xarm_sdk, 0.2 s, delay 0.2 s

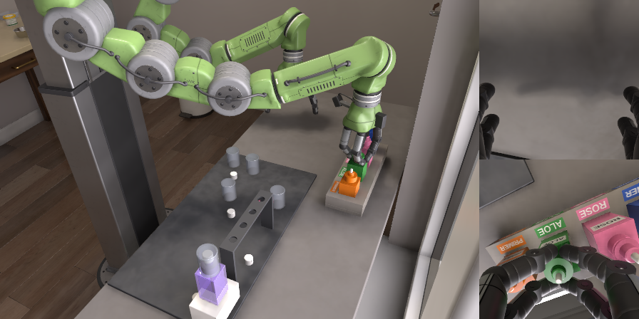R 657 -21 852, 0 0 -100, 51 86 0, 1, tips 19 -8 146, 18 8 145, -18 8 146, -18 -9 146. L 427 233 818, 3 -17 -99, 99 17 0, 126, tips 18 74 147, 18 -74 147, -18 -74 147, -18 74 147. Base. Camera 687 -863 1453, -31 74 -59, 94 34 -6
right.set_servo_cartesian([657.0, -21.3, 852.2, -179.9, 0.3, 149.0])
right.set_gripper_position(5)
right.move_thumb(19.2, -8.3, 145.9)
right.move_index(18.4, 8.3, 145.4)
right.move_middle(-18.4, 7.7, 145.8)
right.move_ring(-18.4, -8.7, 145.9)
left.set_servo_cartesian([427.2, 233.4, 817.7, 179.9, 9.9, 99.9])
left.set_gripper_position(850)
left.move_thumb(18.4, 74.0, 146.6)
left.move_index(18.4, -74.1, 146.5)
left.move_middle(-18.4, -74.1, 146.5)
left.move_ring(-18.4, 74.1, 146.5)
base.move(0.0, 0.0, 0.0)

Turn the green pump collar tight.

right.set_servo_cartesian([656.6, -21.2, 852.1, -179.9, 0.1, 92.2])
right.set_gripper_position(0)
right.move_thumb(19.2, -7.0, 145.5)
right.move_index(18.4, 6.3, 145.0)
right.move_middle(-18.4, 5.4, 145.1)
right.move_ring(-18.4, -6.3, 145.4)
left.set_servo_cartesian([426.9, 233.3, 817.9, 179.9, 9.9, 99.9])
base.move(0.0, -0.1, 0.0)
